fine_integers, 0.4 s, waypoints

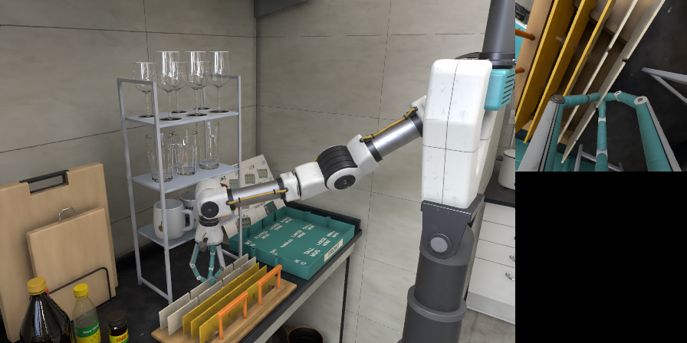R 608 134 64, 4 0 -100, 100 5 4, 0, tips 0 -6 198, 4 4 198, -2 4 199. Base. Camera -143 823 746, 60 -74 -31, -77 -63 1
60827,13433,6424,21467,22496,456,0,0,-649,19783,436,404,19754,-246,391,19859,0,0,0

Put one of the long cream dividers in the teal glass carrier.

60838,13464,8392,21461,22495,466,6050,0,2677,18065,-3393,-1963,17175,3713,-2138,17075,4,49,1
